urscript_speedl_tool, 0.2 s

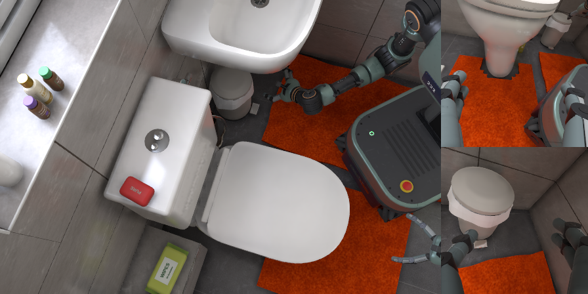R 97 1472 756, -52 56 65, 47 -45 76, 105, tips 0 -61 146, 12 61 147, -12 60 147. L 497 1423 143, -75 53 39, 36 -16 92, 126, tips 0 75 145, 12 -74 147, -12 -74 147. Camera 1809, -7 95 31, 100 7 0

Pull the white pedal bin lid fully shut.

halt
